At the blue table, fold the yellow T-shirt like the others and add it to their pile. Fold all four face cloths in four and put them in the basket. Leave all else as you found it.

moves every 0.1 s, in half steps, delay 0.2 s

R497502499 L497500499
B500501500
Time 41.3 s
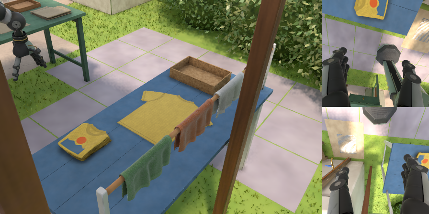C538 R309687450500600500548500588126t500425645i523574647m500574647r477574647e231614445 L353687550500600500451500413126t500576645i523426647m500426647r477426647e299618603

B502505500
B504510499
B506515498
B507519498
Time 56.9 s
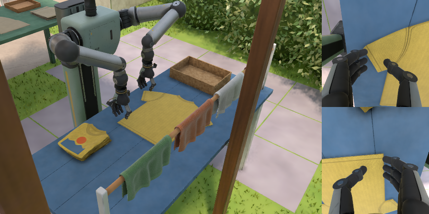C538 R454771575500600500422500562037t500471645i523525646m500525646r477525646e405657540 L486771647500600500579500439035t500527644i523474646m500474646r477474646e529663694

Rt500506499i500498499m500498499r500498499 L498502501t500504502i500499501m500499501r500499501
Rt500498502i500502501m500502501r500502501 Lt500503501
Rt500498501
Ri500502501m500502501r500502501
hold
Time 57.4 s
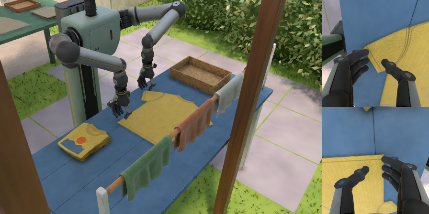C538 R454772575500600500421500561032t500474645i523524647m500524647r477524647e405657539 L486772647499600500579501439033t500526645i523476646m500476646r477476646e529663694

hold
hold
R498502501
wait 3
R498502501 L500504500
R498506501e497516492 L500506500
R499510503e498526489 L498510501
R501514502e503524493 L498514501
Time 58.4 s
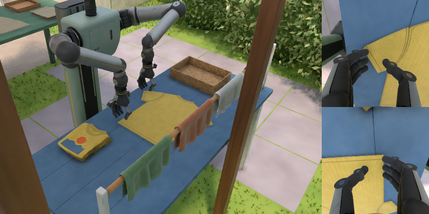C538 R454772575500600500421499561033t500474645i523525647m500525647r477525647e405659539 L486772647499600500579501439033t500526645i523476646m500476646r477476646e529664693

R500518500 L501518502
R501520502501500502500 L501520502
R499522503 L499522503501500502500
R501522502 L501522502
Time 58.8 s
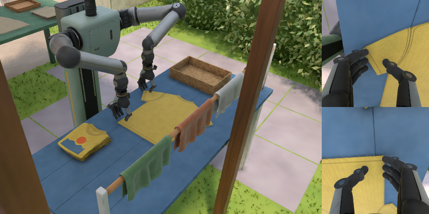C538 R454776575499600501421499561033t500474645i523525647m500525647r477525647e406663538 L487776647499600500579501439033t500526645i523476646m500476646r477476646e530666693

R501522502 L501522502
R501522502501500502500 L498522501501500502500e500510493
R498518501 L498520501
R498516501 L501516502
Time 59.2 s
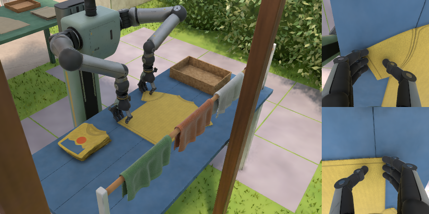C538 R455780575498600501421498561033t500474645i523525647m500525647r477525647e408666538 L487780647498600501579502439033t500526645i523476646m500476646r477476646e530669692

R501512502 L499514503
R501508502 L498514504t500502501
hold
L499514503t500503501
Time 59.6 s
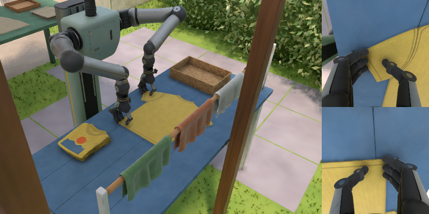C538 R455782575498600501421498561033t500474644i523525647m500525647r477525647e408668538 L487781647499600501579501439032t500525644i523475646m500475646r477475646e530670691

hold
Lt500503502
Ri500499500m500499500r500499500 Li500501500r500501500
R500506500t500501500i500498500m500498500r500498500 L499510503t500501501
R502506499t500508498i500495499m500495499r500495499 L501508502t500492498i500506499m500505499r500506499
R502506499t500517494i500490497m500490497r500490497 L503508501t500481493i500511497m500511497r500511497
R502506499t500526489i500485495m500485495r500485495 L503506501t500471487i500516495m500517495r500516495
R502504499t500525488i500485495m500485495r500485495 L500504500t500475488i500515495m500515495r500515495
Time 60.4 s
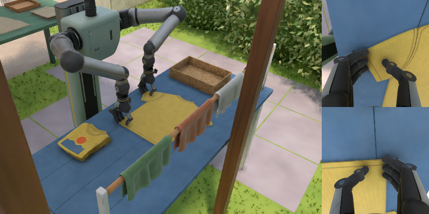C538 R455782575498600501421498561027t500477644i523522646m500522646r477522646e408668538 L487781647499600501579502439028t500522643i523478646m500477646r477478646e530670692

R502500499t500519492i500488497m500488497r500488497 L502502499t500483493i500511497m500511497r500511497
R502500499t500509497 L502502499t500493498m500508499
R503500498t500505500i500497501m500492499r500497501 L502502499t500497501i500502501m500508499r500502501
Rt500502501i500500501 L502502499t500498501m500508499
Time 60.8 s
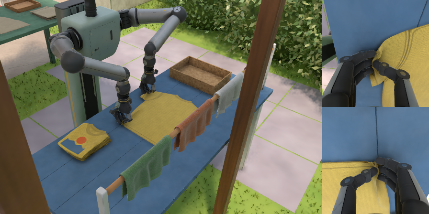C538 R456783574498600501421497561000t500498636i523506642m500513644r477507642e409668538 L488781646498600501579502439000t500502636i523494641m500486643r477494641e530670692

R502502499t500502501i500501502 L503502498m500509498r500501501
R503502498t500501501i500500501m500491498 L503504498t500497500i500501501m500509498
R503504498t500502500r500498500 L503504498t500496499i500502500m500510497r500502500
R503504498t500505498i500497499m500488496r500496499 L503504498t500492497i500504499m500512496r500504499
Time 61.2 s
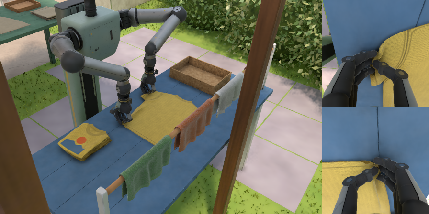C538 R457782574498600501421497561000t500498638i523505643m500514646r477506643e409668538 L489781646498600502579503439000t500502638i523495643m500486645r477495643e530670692

R503504498t500505499i500497500 L505504497t500493497i500504499m500512496
Rt500503500i500498500m500490497r500498500 Lt500495498m500512497r500503500
Rt500502500i500500501 Lt500497499i500500501m500511497r500501501
Rt500503499 Lt500496499i500500501m500512497
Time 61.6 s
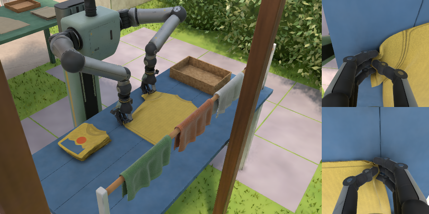C538 R457782573498600502421497561000t500498639i523503643m500513646r477505643e409668538 L489781645498600502579503439000t500501639i523498642m500486646r477497642e530670692

Rt500511494i500495498m500484494r500493497 Lt500487493i500505498m500517494r500506497
Rt500516490i500491496m500481492r500490495 Lt500484491i500508497m500519493r500508496
Rt500516490m500480492r500490496 L502506499t500484490r500508496
R500504500t500516490 Lt500484490i500505498m500520493
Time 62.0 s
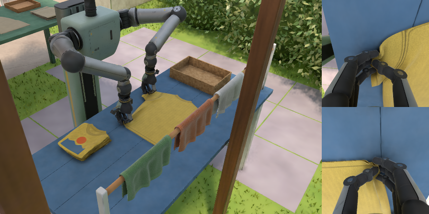C538 R458782573498600502421497561000t500499639i523500642m500514647r477502643e409668538 L489781645498600502579503439000t500501639i523501642m500486646r477500642e530670692

Rm500479492
Rt500515491 Lm500521492r500503499
Ri500499500r500495498 Lm500522492r500503499
Li500501500
Ri500499500m500478491r500494497 Lr500503499
Rt500515490i500499500m500477491 Lt500485491i500501500
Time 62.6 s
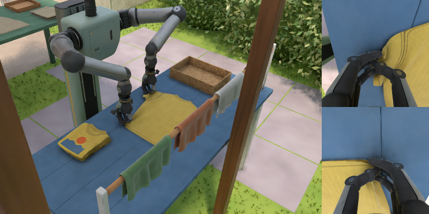C538 R458782573498600502421497561000t500501639i523494640m500514647r477498642e409668538 L490781645498600502579503439000t500498639i523506640m500485647r477504641e530670692

Lr500503499
hold
Lt500485490i500501499m500523491r500504498
Ri500499500 L499506503
L499502503500500500500
R500502500501502502500 L500496500501500502500i500501500
R500498500502502503500 L502488499m500524491
R499494498502500503500t500515490r500494497 L505478497502500503500t500485490
R499490498502500503500 L505472497503500505500i500501500
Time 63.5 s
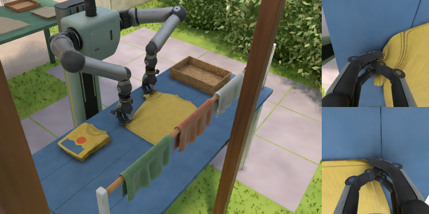C538 R458782573497600502421496561000t500502639i523493640m500514648r477498642e409668538 L490780645497600502579504439000t500498639i523507640m500484648r477505641e530669693

R500488500503500505500t500514491m500476490 L508468494505500504500m500525490r500503499
R500486500505500507500i500499500 L512464492506500505500
R502484499506500505500r500495498 L514464488505500507500i500501500e495470506
R503484498506500505500 L518466488505500507500t500485490e494476502
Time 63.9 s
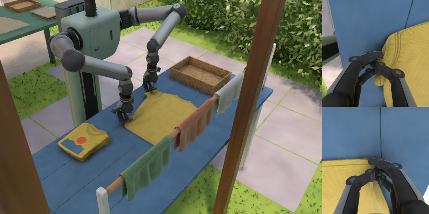C538 R458779573493600505421492561000t500504637i523493640m500515649r477497642e410666539 L492773644494600505579508439000t500497638i523508640m500485648r477506641e529664694

R503486498505500507500t500513492r500495498 L521468485505498507500e494478502
R505488497505500507500m500475490 L522470482505498507500e494484499
R507486495505500507500m500474489r500495497 L524472481505500507500i500501500r500503499
R505486494505500507500t500513491i500499499r500495497 L525474480506502505500
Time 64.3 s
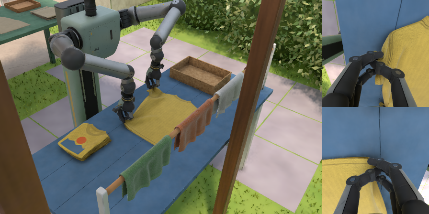C538 R459776572489599509422486560000t500505638i523492640m500515649r477496642e410665539 L496765640488599508579514440000t500496639i523508640m500484649r477506641e528659695

R507490493505500507500t500514491 L527478479506500505500
R509492492505500507500r500495498 L529480478505500507500t500485490m500526489r500503498
R508494494505500507500 L530484480503500505500
R508494494503500505500 L526490482503500505500
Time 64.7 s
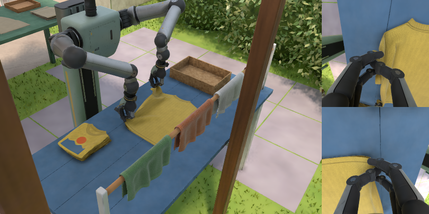C538 R461773571484598513422480560000t500505638i523491639m500516649r477496641e412664541 L501760636484598513577521440000t500496639i523509640m500484649r477507641e527657692

R507496495502500503500i500499500m500473488r500495497 L520492484m500527489
R504500495502500503500 L515496490502500503500
R502500496 L510498493
Rm500472488 L507500495i500501500
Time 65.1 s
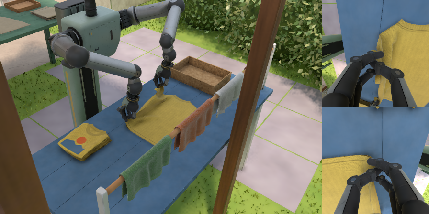C538 R463772569481597515423475559000t500505638i523491639m500516649r477495642e415664542 L507757632480597515577525441000t500496639i523509640m500484649r477508640e526657689

R500500500 L502500499502500499500
hold
hold
Lr500503499
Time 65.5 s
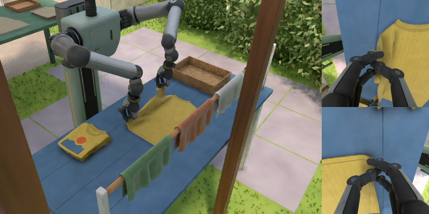C538 R463772569480597516423474559000t500505638i523491639m500516649r477495641e415664542 L508757631480597516576526441000t500496639i523510640m500484649r477508640e525657687

R500502500 L502502499
R500502500501500502500 L505502497
R502504499 L508504494501500502500t500484489
R505504497501502502500 L513506491502500503500
